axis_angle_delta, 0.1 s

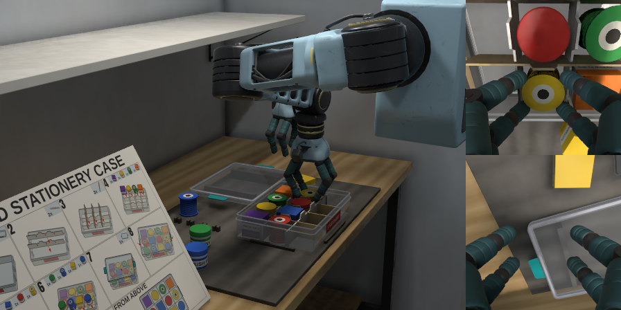R 482 -246 110, 0 0 -100, 18 98 0, 52, tips 19 -34 131, 19 34 131, -19 34 131, -19 -34 131. L 345 -106 62, 0 -5 -100, 99 11 0, 31, tips 19 24 131, 19 -24 131, -19 -22 131, -19 22 131. Base. Camera -291 1129 580, 54 -79 -30, -83 -56 -1

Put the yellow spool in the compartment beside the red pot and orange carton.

right position: 0.0 0.0 0.0; gripper: 5.3; thumb: 0.0 0.0 0.0; index: 0.0 0.0 0.0; middle: 0.0 0.0 0.0; ring: 0.0 0.0 0.0
left position: 0.0 0.2 2.1; rotation: 0.12 0.12 0.99 0.5; gripper: 3.3; thumb: 0.0 0.0 0.0; index: 0.0 0.0 0.0; middle: 0.0 -0.2 0.0; ring: 0.0 0.2 0.0
base: 0.0 0.0 0.0
